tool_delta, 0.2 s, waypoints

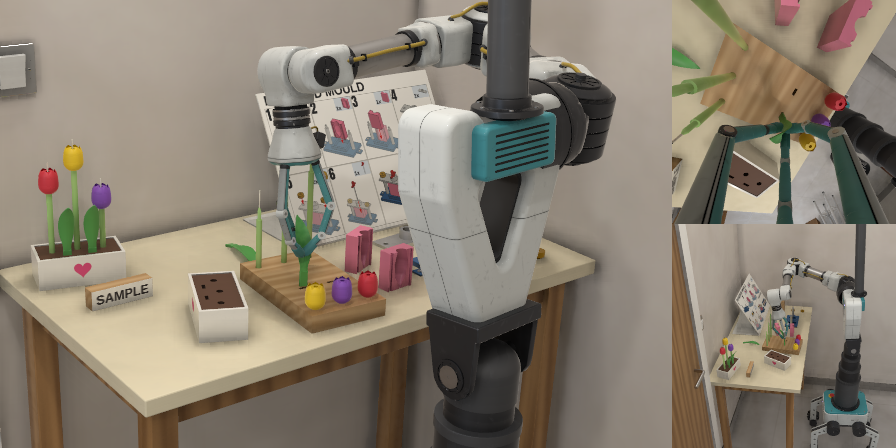R -30 690 1690, 11 98 -17, 52 -20 -83, 1, tips 0 -7 198, 4 4 197, -6 6 197. Camera 785, 1 36 93, 100 -4 0

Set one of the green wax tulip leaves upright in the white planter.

R501503482500500500499t500513495i494492497m507488496
